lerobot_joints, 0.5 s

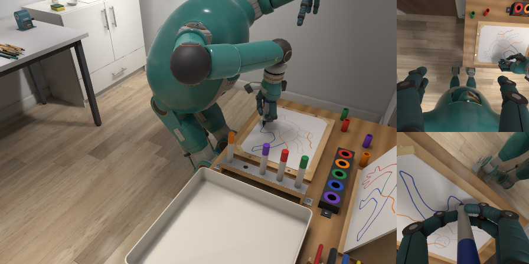R joints 115 91 -81 138 104 -77 -59, 353 -217 859, -7 8 -99, -64 76 10, 7, tips 0 -15 129, 12 10 131, -12 9 131. L joints 140 45 -53 97 -58 115 6, 371 23 1128, 0 0 -100, 0 -100 0, 126, tips 0 75 145, 12 -74 147, -12 -74 147. Torso joints 362. Base. Camera 594 -1041 1424, -42 68 -60, 86 51 -1
{"right_j1.pos": 115.2, "right_j2.pos": 91.1, "right_j3.pos": -81.2, "right_j4.pos": 138.0, "right_j5.pos": 104.4, "right_j6.pos": -77.4, "right_j7.pos": -58.9, "right_grip.pos": 6, "right_thumb_x.pos": 0.0, "right_thumb_y.pos": -14.6, "right_thumb_z.pos": 129.3, "right_index_x.pos": 11.5, "right_index_y.pos": 10.0, "right_index_z.pos": 131.3, "right_middle_x.pos": -11.5, "right_middle_y.pos": 9.0, "right_middle_z.pos": 131.0, "left_j1.pos": 140.0, "left_j2.pos": 45.3, "left_j3.pos": -53.5, "left_j4.pos": 97.1, "left_j5.pos": -58.2, "left_j6.pos": 115.2, "left_j7.pos": 5.7, "left_grip.pos": 100, "left_thumb_x.pos": 0.0, "left_thumb_y.pos": 75.1, "left_thumb_z.pos": 145.4, "left_index_x.pos": 11.5, "left_index_y.pos": -74.0, "left_index_z.pos": 146.6, "left_middle_x.pos": -11.5, "left_middle_y.pos": -74.0, "left_middle_z.pos": 146.6, "t1.pos": 362.4, "forward.pos": 0.0, "left.pos": 0.0, "turn_left.pos": 0.0}

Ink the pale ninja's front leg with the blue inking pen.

{"right_j1.pos": 114.4, "right_j2.pos": 91.6, "right_j3.pos": -81.2, "right_j4.pos": 135.6, "right_j5.pos": 104.4, "right_j6.pos": -77.7, "right_j7.pos": -62.0, "right_grip.pos": 0, "right_thumb_x.pos": 0.0, "right_thumb_y.pos": 1.4, "right_thumb_z.pos": 119.3, "right_index_x.pos": 11.5, "right_index_y.pos": -6.9, "right_index_z.pos": 119.3, "right_middle_x.pos": -11.5, "right_middle_y.pos": -5.0, "right_middle_z.pos": 121.0, "left_j1.pos": 140.0, "left_j2.pos": 45.3, "left_j3.pos": -53.5, "left_j4.pos": 97.1, "left_j5.pos": -58.2, "left_j6.pos": 115.2, "left_j7.pos": 5.7, "left_grip.pos": 100, "left_thumb_x.pos": 0.0, "left_thumb_y.pos": 75.1, "left_thumb_z.pos": 145.4, "left_index_x.pos": 11.5, "left_index_y.pos": -74.0, "left_index_z.pos": 146.6, "left_middle_x.pos": -11.5, "left_middle_y.pos": -74.0, "left_middle_z.pos": 146.6, "t1.pos": 362.3, "forward.pos": 0.0, "left.pos": 0.0, "turn_left.pos": 0.0}
